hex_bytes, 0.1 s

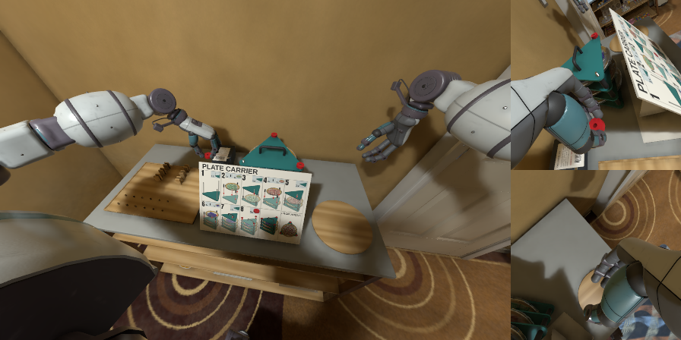R 421 417 506, -71 70 -8, 70 71 4, 44, tips 22 26 153, 30 90 154, 6 90 154. L -205 478 564, 1 100 -1, -99 0 -13, 22, tips 21 -33 153, 30 -74 155, 5 -77 154. Base. Head 22 46. Camera 707, 0 72 70, 100 0 0

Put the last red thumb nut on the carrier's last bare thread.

800800800800800800A178008008008008008008008008008206E07BE81280282CF07800800800800800800800800800800800800800800
